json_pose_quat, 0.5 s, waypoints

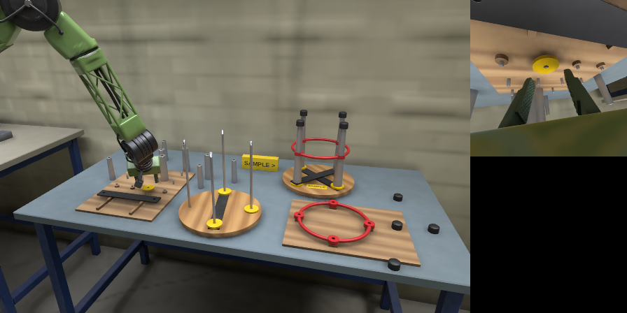R 858 249 37, 1 59 -81, -100 2 0, 55. Base. Camera 917 -926 584, 22 90 -37, 97 -25 -2
{"arm": {"position": [0.858, 0.249, 0.037], "rotation": [0.220, -0.666, 0.679, 0.217], "gripper": 0.055}, "base": [0.000, 0.000, 0.000]}

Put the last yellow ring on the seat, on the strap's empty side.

{"arm": {"position": [0.858, 0.249, 0.018], "rotation": [0.220, -0.665, 0.679, 0.217]}}
